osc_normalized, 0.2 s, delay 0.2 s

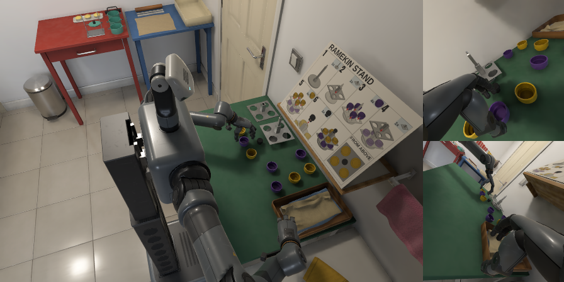R 377 -293 96, 21 18 -96, 39 89 25, 58, tips 17 10 124, 27 84 125, 6 84 124, -16 84 121. L 437 237 59, 4 -14 -99, -100 4 -4, 65, tips 16 -6 124, 27 -88 125, 6 -88 124, -16 -88 121. Base. Camera 5 -607 1148, 18 62 -77, 95 -30 -1

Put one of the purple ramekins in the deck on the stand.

[0.000, 0.000, 0.000, 0.000, 0.000, 0.000, -0.21, 0.000, 0.000, 0.000, 0.000, 0.000, 0.000, 0.000, 0.000, 0.000, 0.000, 0.000, 0.000, 0.002, 0.012, -0.041, 0.000, 0.000, 0.000, -0.37, 0.000, 0.000, 0.000, 0.000, 0.000, 0.000, 0.000, 0.000, 0.000, 0.000, 0.000, 0.000, 0.000, 0.000, 0.000]
